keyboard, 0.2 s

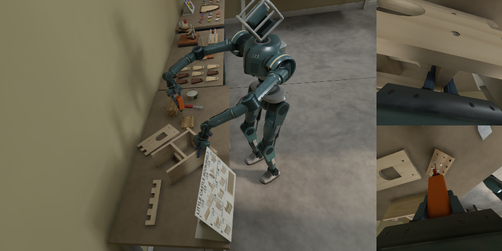R -268 1174 1506, 25 90 -35, 81 0 58, 42. L -164 1280 1079, -40 87 -30, 59 0 -81, 18. Base. Camera 1386, -12 68 72, 99 17 0

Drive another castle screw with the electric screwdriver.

R> f5 x10 L> x18
